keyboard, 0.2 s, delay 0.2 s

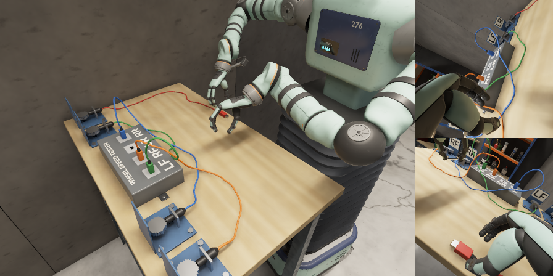R 36 494 866, 19 95 -24, -78 0 -63, 41, tips 12 12 104, 18 66 105, 4 66 106. L 31 444 618, -27 92 -27, 95 31 9, 30, tips 12 -18 104, 18 -61 105, 3 -61 106. Base. Camera 546, -2 61 79, 100 3 0

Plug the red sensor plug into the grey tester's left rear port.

R> d1 f19 s3 i1 x13 index 0 -2 0 middle 0 -3 0
